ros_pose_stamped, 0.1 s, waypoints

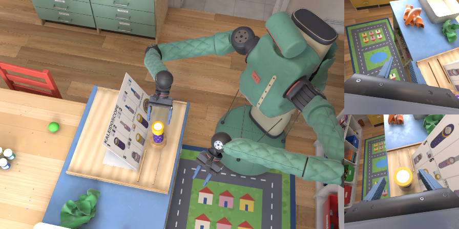R 738 -135 228, 51 47 -72, 68 -73 0, 90. L 777 236 266, 62 19 -76, 22 -97 -6, 44. Base. Camera 1204 564 1744, -31 -39 -87, -80 60 2
right_pose: {position: {x: 0.7385, y: -0.1349, z: 0.2275}, orientation: {x: -0.862, y: -0.340, z: -0.350, w: 0.137}}
right_gripper: {position: 0.0897}
left_pose: {position: {x: 0.7766, y: 0.2357, z: 0.2659}, orientation: {x: -0.933, y: -0.095, z: -0.340, w: 0.068}}
left_gripper: {position: 0.0439}
base: {forward: 0.0000, left: 0.0000, turn_left: 0.000}

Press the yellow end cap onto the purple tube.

right_pose: {position: {x: 0.7133, y: -0.1588, z: 0.2662}, orientation: {x: -0.864, y: -0.336, z: -0.350, w: 0.136}}
left_pose: {position: {x: 0.7771, y: 0.2353, z: 0.2656}, orientation: {x: -0.934, y: -0.094, z: -0.339, w: 0.065}}
base: {forward: 0.0000, left: 0.0001, turn_left: 0.001}
